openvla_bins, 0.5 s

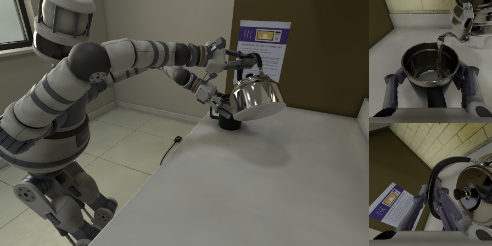R 208 -203 742, 97 1 23, 6 96 -29, 12. L 184 -58 877, 83 54 -13, -40 41 -82, 89. Camera 421, 2 -89 -45

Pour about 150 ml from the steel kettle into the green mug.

134 135 111 179 121 143 0 128 128 128 128 128 128 166
